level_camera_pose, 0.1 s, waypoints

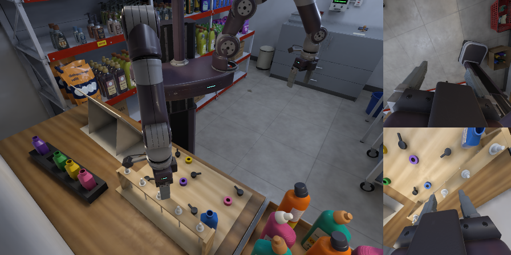R -87 570 393, -1 100 1, 31 1 -95, 56. L 518 467 915, 0 100 0, -92 0 -39, 94. Base. Camera 762, 0 64 77, 100 -1 0
R478643348499600501531501405056 L630617479500600500408500461094 B500500500

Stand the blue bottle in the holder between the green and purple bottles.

R487643345500600501541501409056 L629617479500600500408500461094
